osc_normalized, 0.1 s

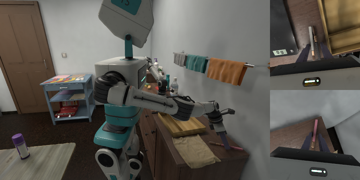R 636 45 20, 45 -3 -89, -8 -100 0, 30. L 233 356 15, -1 0 -100, 32 -95 0, 50. Base. Camera 291 -664 588, -26 90 -35, 96 27 -2

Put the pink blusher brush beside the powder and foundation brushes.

[-0.001, 0.001, -0.003, 0.000, 0.000, 0.000, 0.61, 0.000, 0.000, 0.000, 0.005, 0.002, -0.001, 0.30, 0.000, 0.000, 0.000]
